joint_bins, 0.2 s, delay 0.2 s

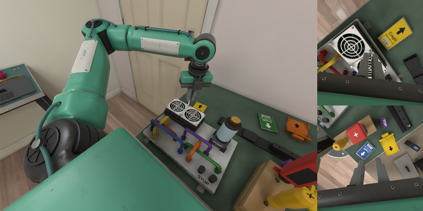R joints 120 50 -81 120 -56 107 15, 404 -207 284, 0 0 -100, 88 -48 0, 25. L joints 112 50 -101 118 105 -89 -68, 490 214 128, 0 1 -100, 71 -70 -1, 8. Torso joints 479. Base. Camera 114 55 472, 51 48 -71, 68 -73 0

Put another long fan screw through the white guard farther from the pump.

128 128 128 128 128 128 128 57 127 128 128 128 127 129 128 0 128 128 128 128
